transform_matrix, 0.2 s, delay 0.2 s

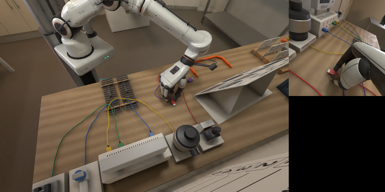R 724 135 25, 23 -10 -97, -38 -92 1, 3, tips 21 49 176, 23 83 178, 9 62 98, -14 57 88, -30 57 79. Base. Camera 878 -240 604, -39 41 -82, 72 69 0
matrix: 0.895 -0.382 0.230 0.724 -0.368 -0.924 -0.101 0.135 0.251 0.006 -0.968 0.025; gripper: 0.003; thumb: 0.021 0.049 0.176; index: 0.023 0.083 0.178; middle: 0.009 0.062 0.098; ring: -0.014 0.057 0.088; little: -0.030 0.057 0.079
base: 0.000 0.000 0.000

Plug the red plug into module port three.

matrix: 0.892 -0.389 0.228 0.728 -0.376 -0.921 -0.103 0.120 0.250 0.007 -0.968 0.083; gripper: 0.000; thumb: 0.024 0.072 0.168; index: 0.026 0.061 0.169; middle: 0.009 0.062 0.092; ring: -0.014 0.059 0.081; little: -0.030 0.059 0.074
